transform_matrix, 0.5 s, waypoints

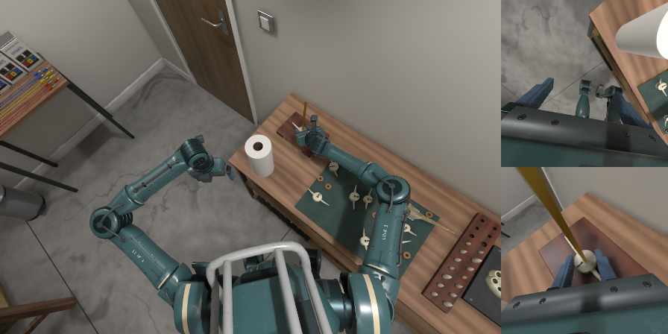R 706 -115 51, 71 23 -67, 31 -95 -1, 39. L 418 214 252, 0 0 -100, 0 -100 0, 110. Base. Camera 146 -31 1032, 36 14 -92, 3 -99 -14
right matrix: 0.637 0.305 0.708 0.706 0.195 -0.952 0.235 -0.115 0.746 -0.011 -0.666 0.051; gripper: 0.039
left matrix: 1.000 0.000 0.000 0.418 0.000 -1.000 0.000 0.214 0.000 0.000 -1.000 0.252; gripper: 0.110
base: 0.000 0.000 0.000

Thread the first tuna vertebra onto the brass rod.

right matrix: 0.637 0.305 0.708 0.706 0.194 -0.952 0.235 -0.115 0.746 -0.012 -0.666 0.051; gripper: 0.052
